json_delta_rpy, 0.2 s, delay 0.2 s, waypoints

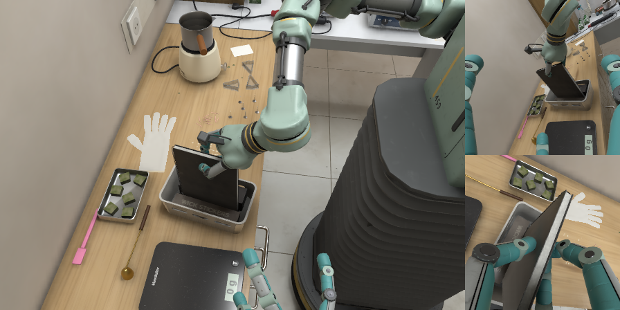R 569 88 198, 65 -13 -75, -19 -98 0, 8, tips 0 -17 146, 6 7 143, -6 7 143. L 416 363 326, 40 -91 -7, -91 -40 -10, 142, tips 0 82 147, 71 -41 147, -71 -41 147. Camera 448 533 836, 8 -59 -80, -99 -14 0

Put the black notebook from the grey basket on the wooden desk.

{"right": {"position": {"x": -1.4, "y": 0.5, "z": 56.9}, "rotation": {"roll": 0.0, "pitch": -0.1, "yaw": 0.5}, "grip": 0.00, "thumb": {"thumb_x": 0.0, "thumb_y": 14.4, "thumb_z": -7.3}, "index": {"index_x": -9.1, "index_y": -8.2, "index_z": -6.8}, "middle": {"middle_x": 9.5, "middle_y": -9.0, "middle_z": -7.5}}, "left": {"position": {"x": -0.4, "y": -0.2, "z": 0.0}, "rotation": {"roll": 0.1, "pitch": -0.1, "yaw": 0.0}}}
